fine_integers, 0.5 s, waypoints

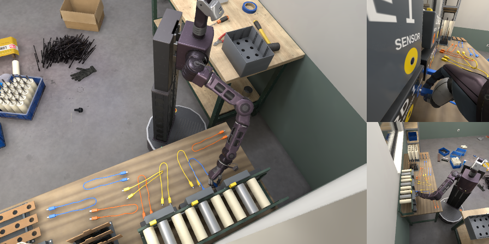R 341 -549 810, 32 -45 -83, -80 -60 1, 8, tips 4 29 102, 16 49 105, 7 50 105, -8 36 47, -18 35 43. Base. Camera 162 -1010 2232, -6 49 -87, 96 26 8
34076,-54948,80988,24789,-12405,7457,761,381,2923,10236,1581,4880,10491,741,5009,10463,-820,3578,4676,-1831,3514,4264,0,0,0

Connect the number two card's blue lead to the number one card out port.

33067,-53118,80282,23000,-13060,8816,1656,391,2386,10290,1618,5419,10590,834,5561,10490,-826,3593,4651,-1773,3438,4314,33,-44,5
